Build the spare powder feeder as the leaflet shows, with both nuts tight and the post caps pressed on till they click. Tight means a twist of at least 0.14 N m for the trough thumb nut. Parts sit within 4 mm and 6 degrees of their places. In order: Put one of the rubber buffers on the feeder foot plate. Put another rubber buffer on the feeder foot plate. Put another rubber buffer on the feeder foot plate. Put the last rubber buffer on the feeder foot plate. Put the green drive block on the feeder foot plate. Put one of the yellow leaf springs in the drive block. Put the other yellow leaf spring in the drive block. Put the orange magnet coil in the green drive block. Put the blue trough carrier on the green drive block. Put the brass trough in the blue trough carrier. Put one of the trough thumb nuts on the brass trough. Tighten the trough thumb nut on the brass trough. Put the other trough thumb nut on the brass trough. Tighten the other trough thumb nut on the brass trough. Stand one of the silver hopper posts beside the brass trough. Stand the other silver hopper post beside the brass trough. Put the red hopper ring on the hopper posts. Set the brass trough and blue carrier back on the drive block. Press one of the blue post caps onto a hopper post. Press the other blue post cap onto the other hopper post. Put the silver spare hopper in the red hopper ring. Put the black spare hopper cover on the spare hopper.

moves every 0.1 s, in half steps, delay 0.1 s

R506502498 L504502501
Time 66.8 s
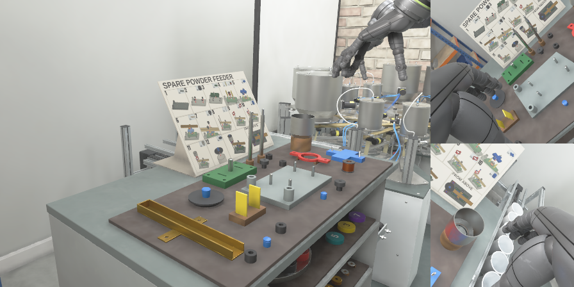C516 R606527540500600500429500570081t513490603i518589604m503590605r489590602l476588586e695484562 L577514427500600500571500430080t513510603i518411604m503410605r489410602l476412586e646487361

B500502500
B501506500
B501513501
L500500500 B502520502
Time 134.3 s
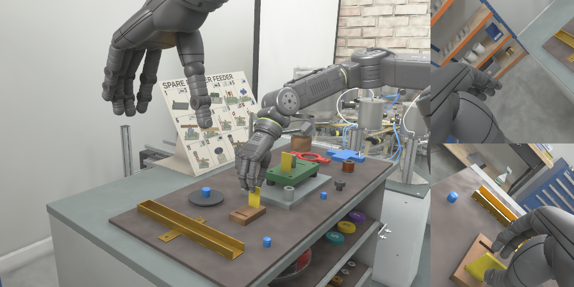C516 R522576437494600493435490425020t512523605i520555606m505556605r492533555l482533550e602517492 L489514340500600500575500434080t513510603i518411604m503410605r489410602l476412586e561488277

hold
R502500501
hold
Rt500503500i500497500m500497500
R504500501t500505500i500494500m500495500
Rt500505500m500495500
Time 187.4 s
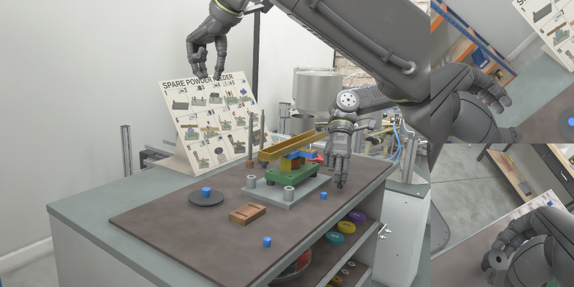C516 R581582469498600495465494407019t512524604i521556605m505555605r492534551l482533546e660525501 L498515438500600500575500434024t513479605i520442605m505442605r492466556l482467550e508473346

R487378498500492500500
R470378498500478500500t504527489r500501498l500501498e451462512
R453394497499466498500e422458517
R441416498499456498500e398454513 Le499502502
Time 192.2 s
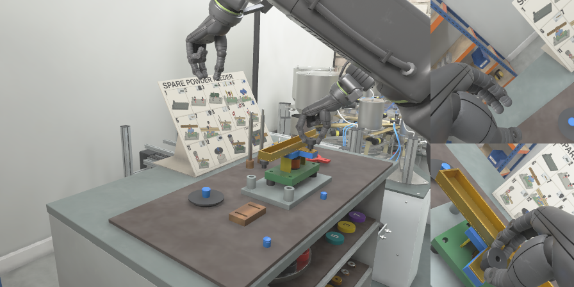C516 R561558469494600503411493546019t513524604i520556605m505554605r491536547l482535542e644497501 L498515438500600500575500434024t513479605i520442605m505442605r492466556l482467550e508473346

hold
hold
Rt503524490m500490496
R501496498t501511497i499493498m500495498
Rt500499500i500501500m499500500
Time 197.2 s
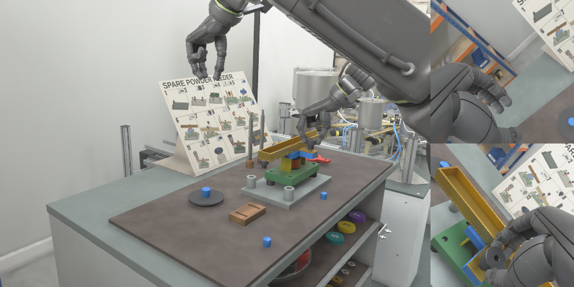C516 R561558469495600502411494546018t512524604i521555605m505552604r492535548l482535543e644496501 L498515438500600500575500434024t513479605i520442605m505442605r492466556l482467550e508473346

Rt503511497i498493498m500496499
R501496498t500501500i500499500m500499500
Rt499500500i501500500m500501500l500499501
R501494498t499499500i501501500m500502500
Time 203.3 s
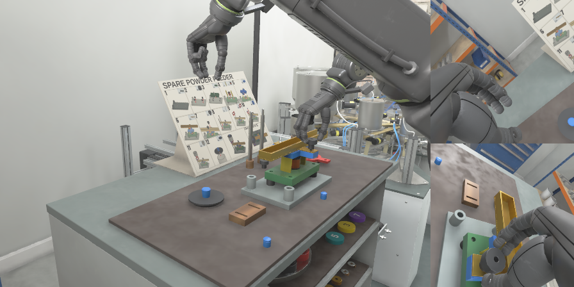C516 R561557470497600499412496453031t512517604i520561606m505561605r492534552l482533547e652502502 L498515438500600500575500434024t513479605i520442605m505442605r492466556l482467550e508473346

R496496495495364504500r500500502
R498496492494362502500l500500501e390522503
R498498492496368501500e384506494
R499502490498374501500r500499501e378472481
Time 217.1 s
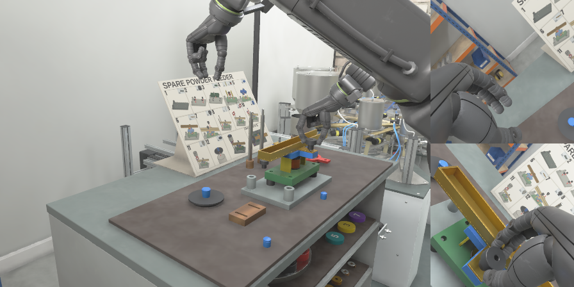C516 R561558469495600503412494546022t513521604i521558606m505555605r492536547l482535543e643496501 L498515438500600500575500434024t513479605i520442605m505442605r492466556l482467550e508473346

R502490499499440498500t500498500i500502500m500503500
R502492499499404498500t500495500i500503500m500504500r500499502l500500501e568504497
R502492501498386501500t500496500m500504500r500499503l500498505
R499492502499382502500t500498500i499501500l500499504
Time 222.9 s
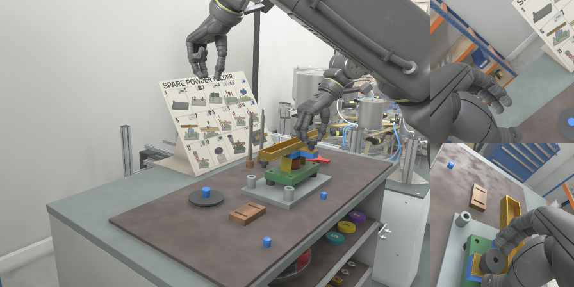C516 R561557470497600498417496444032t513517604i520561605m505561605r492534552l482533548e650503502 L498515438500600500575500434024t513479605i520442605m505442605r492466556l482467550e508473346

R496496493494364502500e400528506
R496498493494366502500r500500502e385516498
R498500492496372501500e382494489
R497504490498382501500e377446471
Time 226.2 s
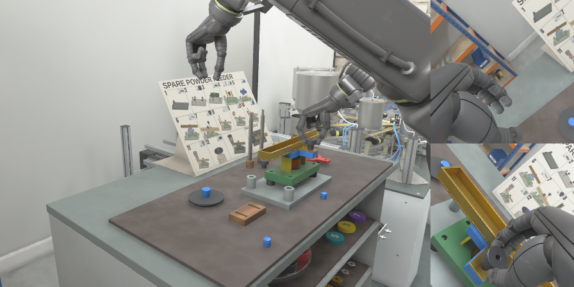C516 R561559470494600502411494546018t511525604i521556605m506554604r492535548l482535543e645498501 L498515438500600500575500434024t513479605i520442605m505442605r492466556l482467550e508473346

Rm499492497
hold
Rr500501500
R501496498t502511497i498492498m500496499
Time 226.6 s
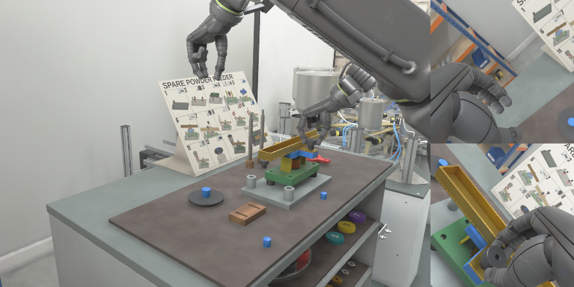C516 R561559470495600503412494546018t513524604i521556605m505553604r491535547l482535542e644498501 L498515438500600500575500434024t513479605i520442605m505442605r492466556l482467550e508473346

Rt500501500i500499500m501500500r500499500
R501494498t500499500i500501500m500501500r500499500
R501492498t500499500i500502500m500502500
R501490498500482500500t500499500i500502500m500502500
R499490498499442498500t500498500i500502500m500503500
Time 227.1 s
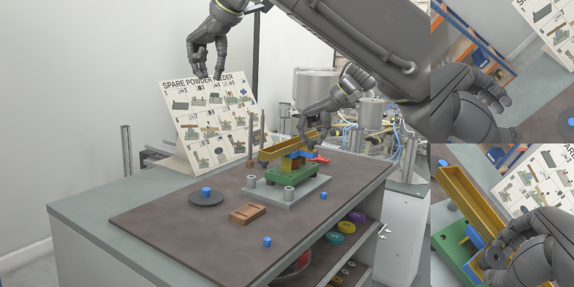C516 R561558470495600503412494546022t513522605i521558606m505555605r492535547l482535542e644497501 L498515438500600500575500434024t513479605i520442605m505442605r492466556l482467550e508473346

R499492498499404498500t500495500i500504500m500505500r500500502l500498502e563506496
R500494500498384501500t500496500i499502500r500499503l501498503
R500494500497380503500r500499506l500499503
R496494501497382505500l500499505e507530504
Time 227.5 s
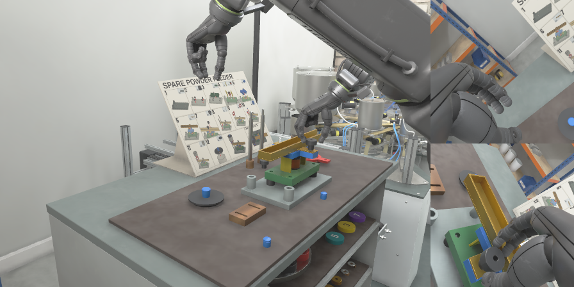C516 R562558469497600500400497498031t513518605i520562606m505560605r492534549l482534545e654498501 L498515438500600500575500434024t513479605i520442605m505442605r492466556l482467550e508473346

R492494500497382505500m500501500
R494496500497378505500r500500502
R495498497497372503500r500500502
R496498493496366501500l501500501e407530508
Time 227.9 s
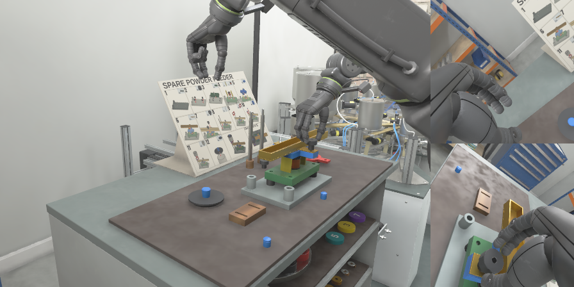C516 R561557470497600498423496437032t513517605i520562606m505561605r492534554l482533549e649505502 L498515438500600500575500434024t513479605i520442605m505442605r492466556l482467550e508473346

R497498490496364501500e388516501
R497500490496368501500e379506493
R497504490496374499500e375472480
R498504492498398499500e389434468
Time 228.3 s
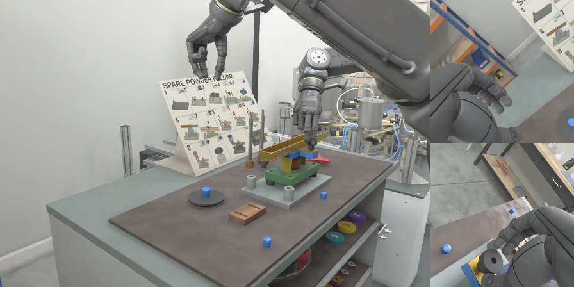C516 R560557469498600495477495403032t513517605i520562606m505561605r492534555l482533550e636507503 L498515438500600500575500434024t513479605i520442605m505442605r492466556l482467550e508473346

R501502496499434498500e423434470
R502498499
hold
hold
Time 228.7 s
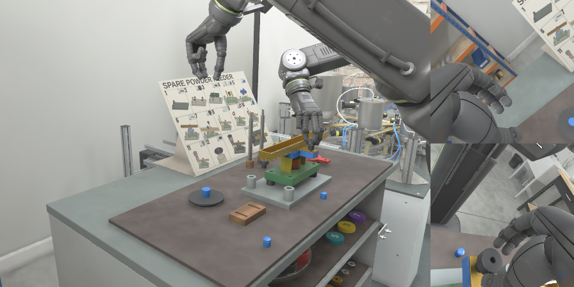C516 R560558468501600493523493403032t513517605i520562606m505561605r492534555l482533550e622498498 L498515438500600500575500434024t513479605i520442605m505442605r492466556l482467550e508473346

hold
hold
hold
R504502499t500505500i500494500m500495500
R505506503
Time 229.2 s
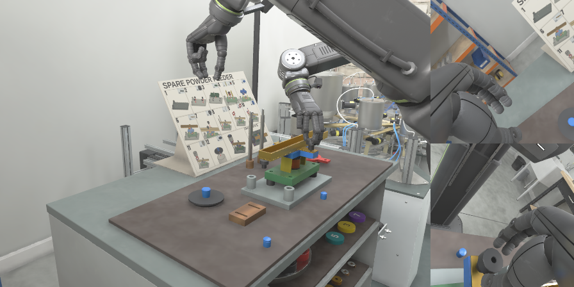C516 R560558469502600494523494403031t513517605i520561606m505561605r492534555l482533550e622498498 L498515438500600500575500434024t513479605i520442605m505442605r492466556l482467550e508473346

Rt500505500i500493499m500495500
R505504503500508500500t500499500i500495499m500495500
R504502501500542500500t500504499m500498499
R504502501500584500500t501516496i499491498m500495498r500500498l500500499
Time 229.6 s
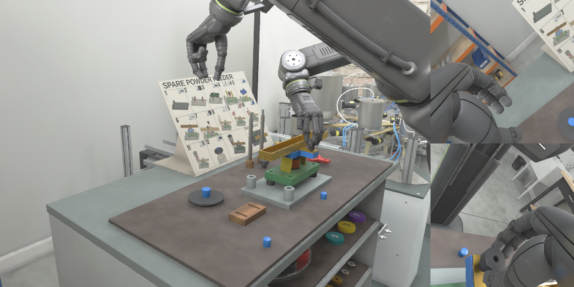C516 R560559469502600494521494402022t513520605i520556606m505554605r492534555l482533550e624498499 L498515438500600500575500434024t513479605i520442605m505442605r492466556l482467550e508473346

R504502501501616502500t503527490i498487495m500491495l500500498e611518522
R505500503501630502500t505528489i498485495m500489495r500500497
R504500501501636502500t506527489i497483494m499488495l501500498
R504498499501634502500r500500498l501501498e601482496
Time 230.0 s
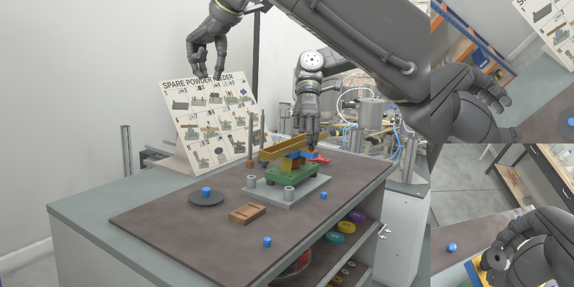C516 R561559470498600496461495408018t511525604i521556605m506554604r492534553l482533548e641499502 L498515438500600500575500434024t513479605i520442605m505442605r492466556l482467550e508473346

R503498497499624502500i497482494r500500498
R503498497497612503500r500500498l500500498
R503498497497602503500e528454483
R505500494499598502500r500500498l500500498e519486494
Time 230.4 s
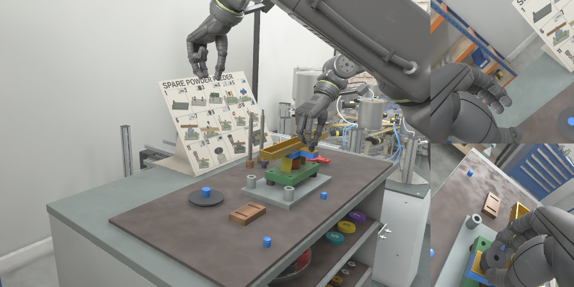C516 R561559470496600498411495454017t512524604i522555605m504552604r492534550l482533545e651492499 L498515438500600500575500434024t513479605i520442605m505442605r492466556l482467550e508473346

R502500493499598502500e507530508
R502498493501606502500e484546515
R499496498501620504500t507527489i496484494m500490496r500501499l500501499
R498496499501608504500
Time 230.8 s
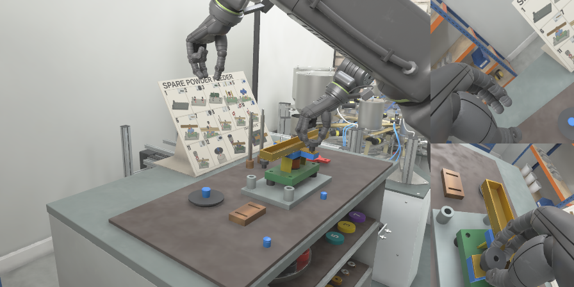C516 R562559469496600500400496508017t511524604i522554605m504552604r492534549l482533544e650497501 L498515438500600500575500434024t513479605i520442605m505442605r492466556l482467550e508473346

R498496499501572504500t507526490i496484495m500491497r500501499
Rt506525490l500501499
Rm500492496r500501499
Rt504521492i498485495m501494497
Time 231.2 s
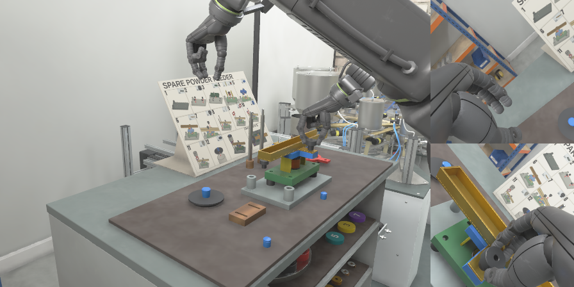C516 R561559469494600502411494546018t514524604i520556606m504552604r492535548l482535543e644497501 L498515438500600500575500434024t513479605i520442605m505442605r492466556l482467550e508473346

Rt503516495i499488496m501497498
Rt502515495r499501499
hold
R501500498t501516495i498487496
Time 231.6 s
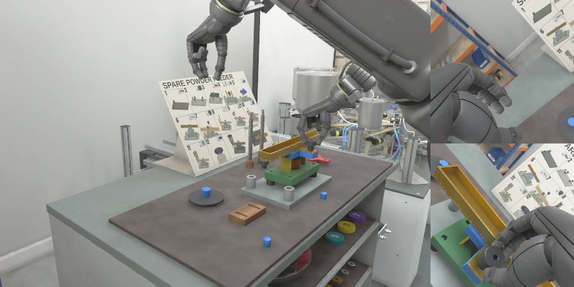C516 R561559470495600502412494546018t514523604i521556606m505553604r492536547l482535543e644497501 L498515438500600500575500434024t513479605i520442605m505442605r492466556l482467550e508473346

R501502498t502519494i497486496m500494498
Rt502520494
Rt502520493
Rt502522492i498485495
Rt502524491i498484495m499492497
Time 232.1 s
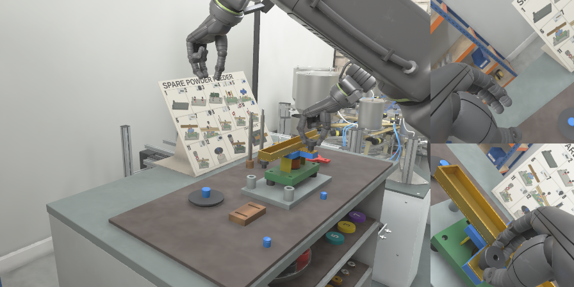C516 R561559469495600503411494546018t514524604i520556606m505552604r491536547l482535542e644497501 L498515438500600500575500434024t513479605i520442605m505442605r492466556l482467550e508473346

Rt502527489i498482494m499491496
Rt502522492i498486495m500493497
R502500499t501507498i499495499m500498499
R502498499t500499500i500501500m501501500
R502496499t500499500i500502500m500502500
R501494498500494500500t500499500i500502500m500502500
R501492498500458500500t500498500i499502500m500502500e537498498
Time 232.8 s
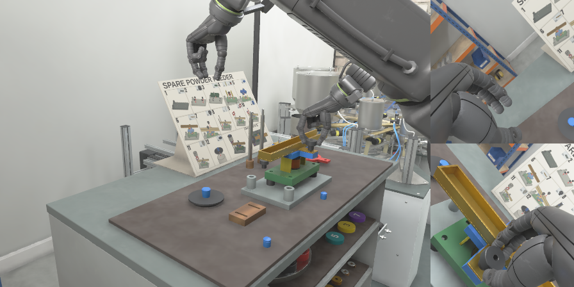C516 R561559470495600503411494546022t514522604i520558606m505554604r491536547l482535542e644497501 L498515438500600500575500434024t513479605i520442605m505442605r492466556l482467550e508473346

R501490498500418500500t500495500i499504500m500506500r500499501l500500501
R502492499500390500500t500496500
R500492500499380502500t499498500i500501499r500498505l500499503
R496494501499382504500i501499499m500502500r500499504l501498505e520524503
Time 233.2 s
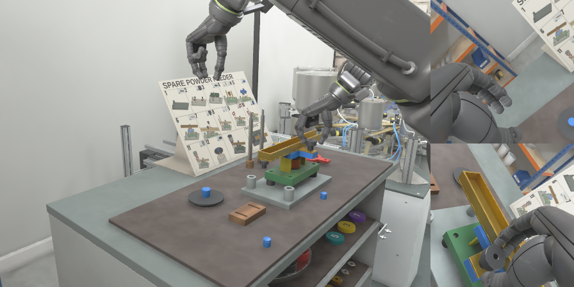C516 R562558469496600500400496505031t514518604i519563606m505560605r491535548l481535543e653497500 L498515438500600500575500434024t513479605i520442605m505442605r492466556l482467550e508473346

R492494502497382505500l500499504e497548511
R494494500497380505500m500501501r500500502l500500502e471558515
R495494497497374503500l500500501
R496496495497368503500r500500502l500500501
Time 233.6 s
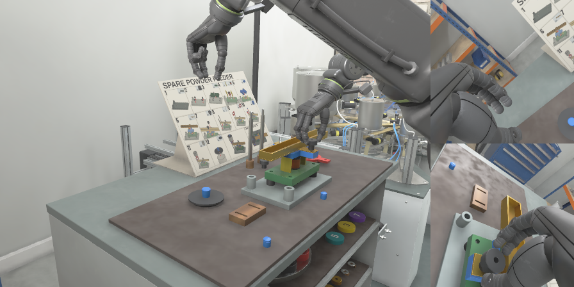C516 R561558470497600498418496442031t513518604i520561605m505561605r491534552l481534548e650504502 L498515438500600500575500434024t513479605i520442605m505442605r492466556l482467550e508473346

R496496493496364501500e395528505
R498498492496366501500r500500502l501500501e380516497
R497500490496372501500e380490487
R497504490498384501500e379440471
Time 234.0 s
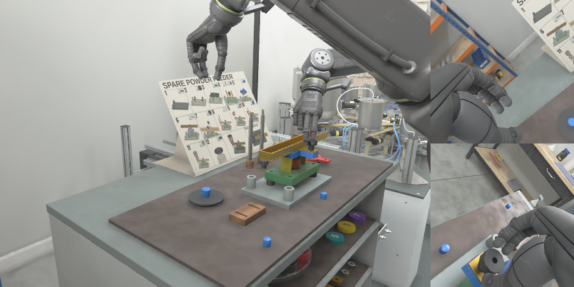C516 R560558469499600495479495402031t513518604i520561605m505562606r491534554l482534549e634507502 L498515438500600500575500434024t513479605i520442605m505442605r492466556l482467550e508473346

R500502494500420500500r500500501l500500501e408426469
R501500498501456498500
Rl500499501
hold
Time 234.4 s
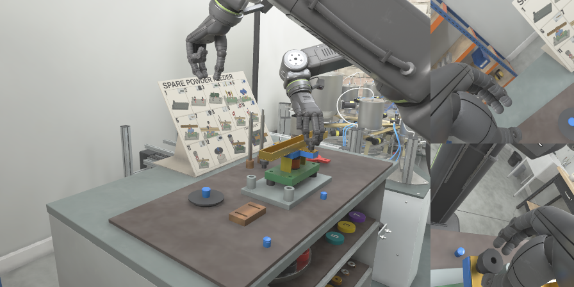C516 R560558468501600494522494403031t513518604i520561605m505562606r491534555l482533550e622498499 L498515438500600500575500434024t513479605i520442605m505442605r492466556l482467550e508473346

hold
hold
hold
R502500501t500502500i500498500m500497500
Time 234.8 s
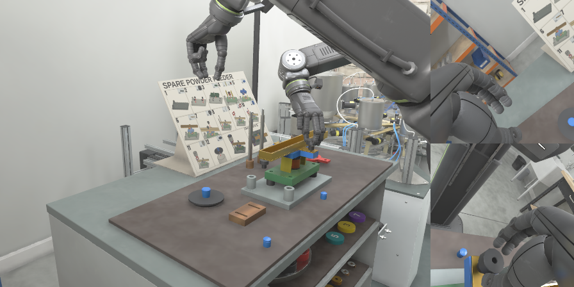C516 R560558468502600494523494403031t513518604i520561605m505561606r491534555l482533550e622498498 L498515438500600500575500434024t513479605i520442605m505442605r492466556l482467550e508473346

R506502505t500505500i500496500m500494500
hold
R503502503500508500500t500504500i500496500m500494499
R502502501500542500500t500499500i500496500m500496500e536498508
R502502501500584500500t501504499i499499500m500498499
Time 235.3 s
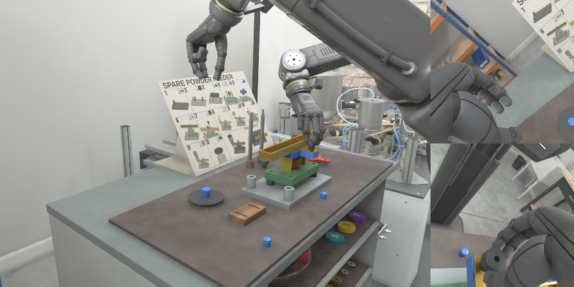C516 R560559469502600494521494402022t512522604i520557605m505555605r491534555l482533550e624498499 L498515438500600500575500434024t513479605i520442605m505442605r492466556l482467550e508473346

R504500501501616502500t502515495i499494498m500493497r500500498l501500498e611518522
R505500503501630502500t503526491i498489497m499489495
R505498503499636502500t504528489i498487496m499487494r500500498
R504498501499636502500i498486495m499487494r500500498l501500498e601486496
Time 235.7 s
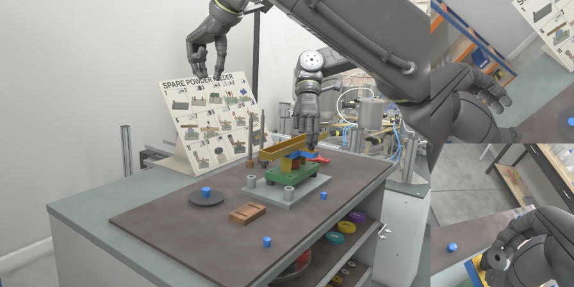C516 R560559470499600495470495405019t512524604i520556605m505554605r491534554l482533549e637499501 L498515438500600500575500434024t513479605i520442605m505442605r492466556l482467550e508473346

R504498499499628502500i498485495m500486494r500500498e581480491
R503498497499616502500i498484495r500500498l500500498
R503498495499608502500i498485495r500500498l500500498e533478490
R504498493499606502500e518506499
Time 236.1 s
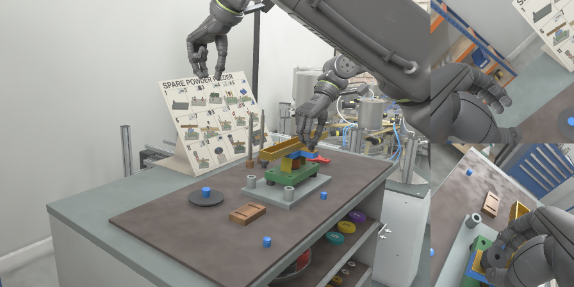C516 R561559470496600498411496455018t513525604i520557605m505553604r492534551l482533547e652495500 L498515438500600500575500434024t513479605i520442605m505442605r492466556l482467550e508473346

R502498493499608502500t503526489m500487495r500500498l500501498e500534508
R501496496501616504500
R499496498502622506500r500501498l500501498
R498494499504594505500
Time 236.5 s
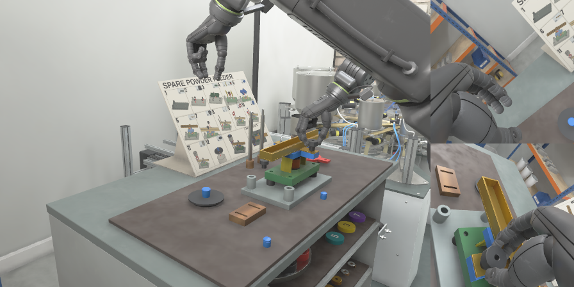C516 R562559470496600500401496515018t512525604i520556605m506553605r492534549l482534544e650499501 L498515438500600500575500434024t513479605i520442605m505442605r492466556l482467550e508473346

R498496499502556506500
hold
Rm498487494r500501499l500501499
hold
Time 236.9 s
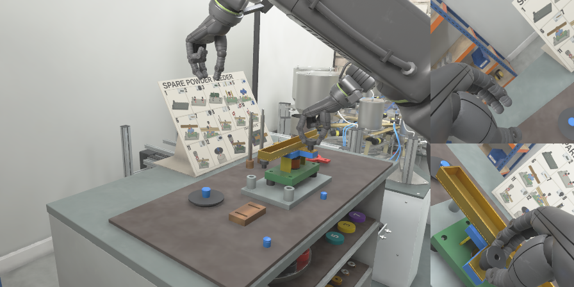C516 R561559470494600503411494546018t512525604i521556605m506554605r492535548l482534543e645499501 L498515438500600500575500434024t513479605i520442605m505442605r492466556l482467550e508473346

hold
hold
R501496498t503515495i499492498m500493497
Rt500501500i500499500m500499500
R501494498t500499500i500501500m500501500
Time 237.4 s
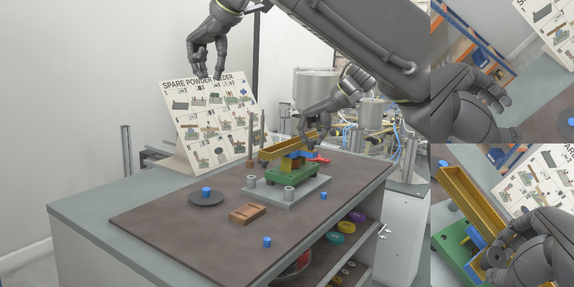C516 R561559470494600503411493546019t512524604i521557605m504554605r492535547l482535543e645498501 L498515438500600500575500434024t513479605i520442605m505442605r492466556l482467550e508473346

R501492498500494500500t500499500i500501500m500502500
R501490498499458498500t500499500i500502500m500502500
R501490498499418498500t500498500i500503500m500502500e559502495
R500494500499388498500t501495500i500505500m500505500r500499502l500500502
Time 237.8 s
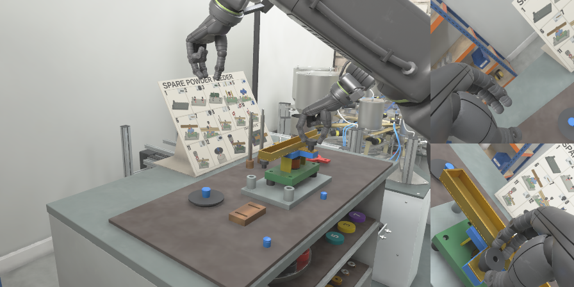C516 R561558469496600502405495529024t511521604i521559605m504556606r492535547l482535543e649499501 L498515438500600500575500434024t513479605i520442605m505442605r492466556l482467550e508473346

R498494501499378502500t501496500i500503500m501505500r500499505l500499503
R496494501499378504500i499501500r500499505l500498505e517518501
R494494502497380505500r500500503l500499503
R494494500497378505500r500500502l500500503
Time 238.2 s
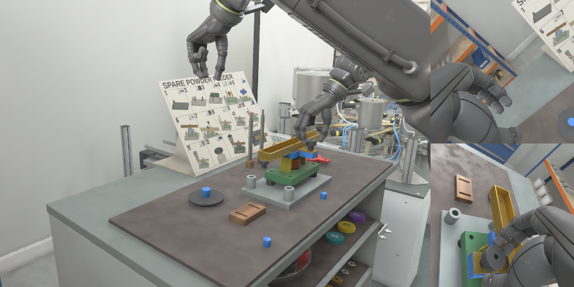C516 R561558470496600499404496471032t512518604i520562605m505561606r492534552l482533547e654499501 L498515438500600500575500434024t513479605i520442605m505442605r492466556l482467550e508473346

R495496497497372503500i500499500r500500502
R496496493497368503500r500499503l501499502
R496496493496364501500l501499502e393524504
R496498493496368501500r500500501e382516497
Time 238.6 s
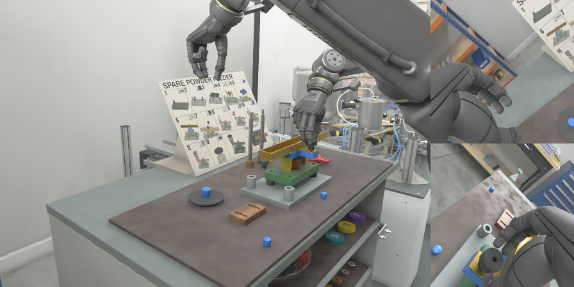C516 R561557470498600496455496411031t512517604i520561605m505561606r492533555l482533550e642507503 L498515438500600500575500434024t513479605i520442605m505442605r492466556l482467550e508473346

R497502490496374501500e377486486
R497504490496388499500e381440470
R500502494499422498500e412430469
hold
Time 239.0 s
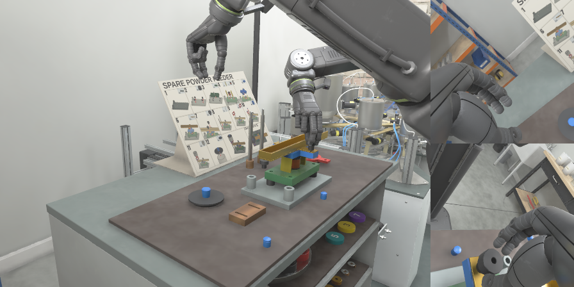C516 R560558469501600493517493402031t512517604i520561605m505561606r492534555l482533550e624501500 L498515438500600500575500434024t513479605i520442605m505442605r492466556l482467550e508473346

R502498501502486499500
hold
hold
R502500499m500499499
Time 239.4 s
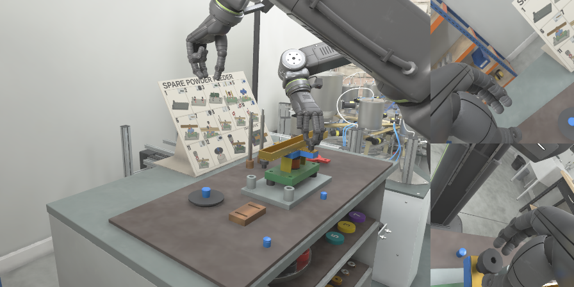C516 R560558469501600494523494403031t512517604i520561605m505561606r492534555l482533550e622498499 L498515438500600500575500434024t513479605i520442605m505442605r492466556l482467550e508473346

R504504499t500505500i500495500m500494499
R504506501m500495500
R507506502i500495500m500496500
R505504503500506500500t500499500i500495500m500496500
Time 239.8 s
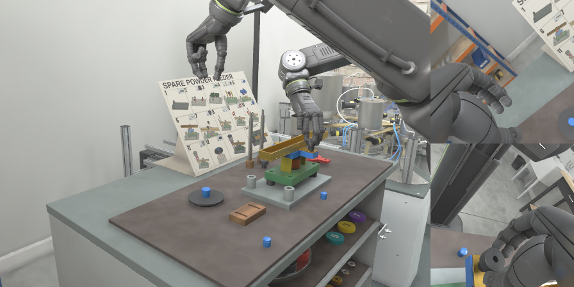C516 R560559469501600494523494403023t512521604i520557605m505556605r492534555l482533550e623499499 L498515438500600500575500434024t513479605i520442605m505442605r492466556l482467550e508473346

R504502501500542500500t501505499i500497499m500498499e535492506
R502502501500584500500t502516496i499493498m500494498r500500498l500500498e571500515
R504500501500616500500t504527490i498488496m500490495e608516521
R505500503500630500500t504527490i498486496m499488495r500500497l501500498
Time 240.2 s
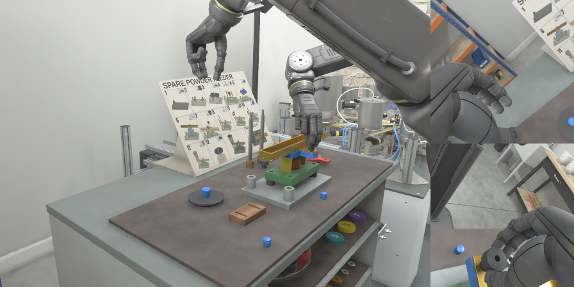C516 R560559469500600495488495401019t511524604i520556605m505554604r492534554l482533549e632498501 L498515438500600500575500434024t513479605i520442605m505442605r492466556l482467550e508473346

R504498501501636502500t505527489i498484495m499487495l501500498
R504498501501636502500r500500498e601482496
R503498497499626502500r500500498l500500498
R503498497499612502500r500500498l500500498
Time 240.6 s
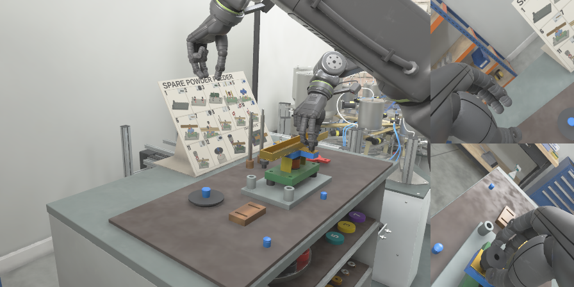C516 R561560470497600498430496429017t512525604i522556605m504553604r492534552l483533547e645498501 L498514438500600500575500434024t513479605i520442605m505442605r492466556l482467550e508473346

R503498495499602502500e527456484
R504498493499598502500r500500498l500501498e517490495
R502498493499598502500e506524507
R501498496501606504500
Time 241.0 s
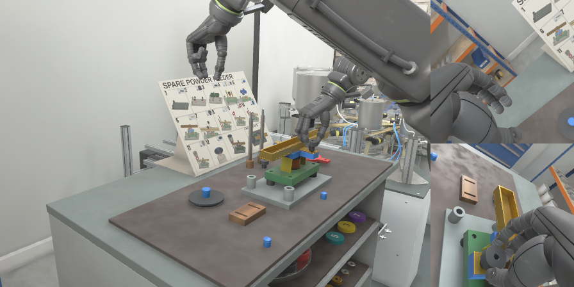C516 R562560470496600499401496486017t512525604i522556605m504552604r492534549l482533544e653493499 L498515438500600500575500434024t513479605i520442605m505442605r492466556l482467550e508473346

R499496498501618504500i496483494m501491495r499501499l500501499
R497496497502606506500
R497496497502572506500
Rr500501499l500501499
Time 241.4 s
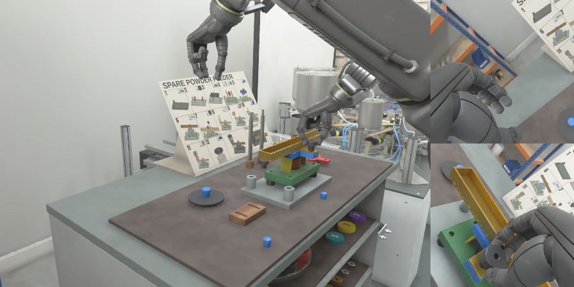C516 R561559470495600502408495538017t512525604i522556605m505552604r491534548l482534543e647495500 L498515438500600500575500434024t513479605i520442605m505442605r492466556l482467550e508473346

hold
Rt504518494i496486495m500494497r500501499
Rt504517495i496486496r500501499
hold
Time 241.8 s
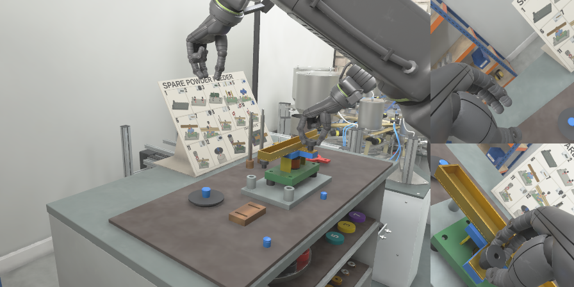C516 R561559470494600503412494547018t512524604i521557605m505552604r491536547l482535543e643495501 L498515438500600500575500434024t513479605i520442605m505442605r492466556l482467550e508473346

Rt504518494
Rt503515496i497489497m500495498
R501496498t501506499i499496499m500498499
Rt499500500i501500500m500501500
